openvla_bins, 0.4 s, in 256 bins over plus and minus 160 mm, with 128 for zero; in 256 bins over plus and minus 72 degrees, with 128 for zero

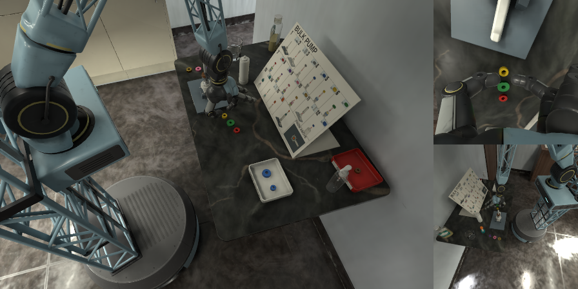R 33 -135 1016, 13 50 85, 85 -50 17, 20, tips 0 -23 158, 30 124 157, 0 20 161, -30 122 159. Camera 1551, -4 -55 -83

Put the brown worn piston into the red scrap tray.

121 98 96 127 125 123 53 128 123 128 128 128 128 128 132 128 128 128 128
